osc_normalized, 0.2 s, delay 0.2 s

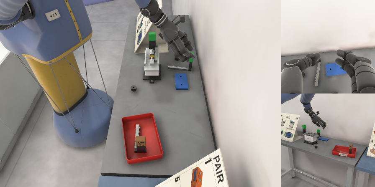R 825 125 143, 63 24 -74, 36 -93 1, 47, tips 0 -35 176, 15 34 178, -15 34 178. Camera 1113 -632 719, -42 55 -73, 83 56 -5

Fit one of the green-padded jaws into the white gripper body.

[-0.015, 0.076, -0.072, -0.002, -0.004, -0.015, 0.38, 0.000, 0.000, 0.000, 0.000, 0.000, 0.000, 0.000, 0.000, 0.000]
